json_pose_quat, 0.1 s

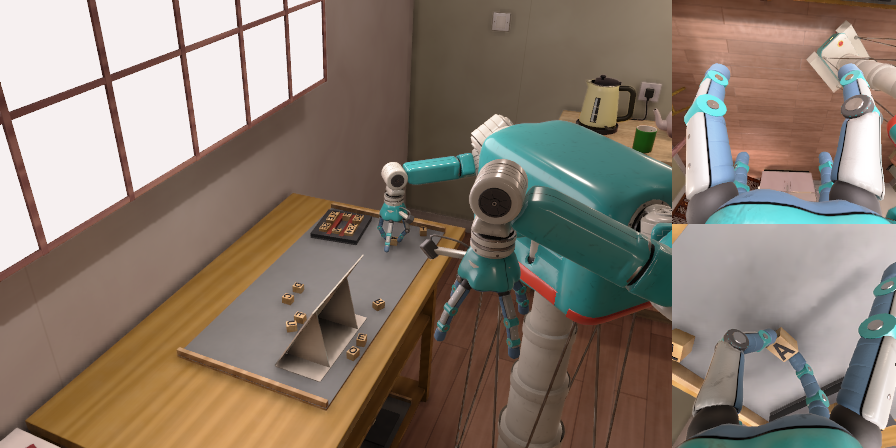R 129 -578 34, 0 1 -100, 78 -63 0, 22, tips 0 -19 123, 99 0 106, 0 16 123, -98 0 106. L 464 318 461, 0 0 -100, 0 -100 0, 126, tips 0 73 123, 73 0 123, 0 -73 123, -73 0 123. Base. Camera 941 907 1043, -33 -80 -49, -92 39 -2
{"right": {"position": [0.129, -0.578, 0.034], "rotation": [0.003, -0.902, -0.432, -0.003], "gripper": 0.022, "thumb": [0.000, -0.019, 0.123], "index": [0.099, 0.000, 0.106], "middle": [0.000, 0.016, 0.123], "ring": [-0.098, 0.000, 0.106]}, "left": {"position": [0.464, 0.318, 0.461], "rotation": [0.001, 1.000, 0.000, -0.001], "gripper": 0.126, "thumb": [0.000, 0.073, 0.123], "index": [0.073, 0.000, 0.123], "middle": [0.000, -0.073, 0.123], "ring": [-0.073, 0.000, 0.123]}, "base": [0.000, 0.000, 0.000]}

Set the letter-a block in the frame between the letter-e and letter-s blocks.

{"right": {"position": [0.130, -0.579, 0.042], "rotation": [0.004, -0.898, -0.440, -0.002], "gripper": 0.008, "thumb": [0.000, -0.014, 0.121], "index": [0.098, 0.000, 0.107], "middle": [0.000, 0.008, 0.119], "ring": [-0.098, 0.000, 0.107]}, "left": {"position": [0.464, 0.319, 0.461]}}
